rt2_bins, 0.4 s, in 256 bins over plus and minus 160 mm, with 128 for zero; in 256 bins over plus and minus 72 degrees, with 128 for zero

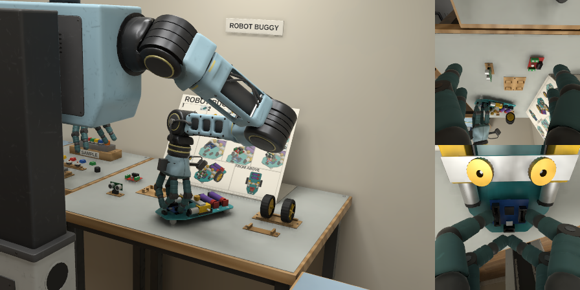R 307 -95 44, -18 7 -98, -45 -89 2, 34, tips 18 -22 130, 19 28 131, -19 6 126, -19 -6 126. L 437 259 132, 0 -41 -91, 100 0 0, 112, tips 19 66 131, 19 -65 132, -19 -66 132, -19 66 131. Base. Camera -739 -737 534, 87 42 -25, 45 -89 4

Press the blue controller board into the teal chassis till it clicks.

0 129 128 139 128 128 128 168 128 108 134 128 161 140 128 142 134 128 114 134 140 113 116 132 128 99 57 128 115 128 128 141 128 128 141 128 128 115 128 128 128 128
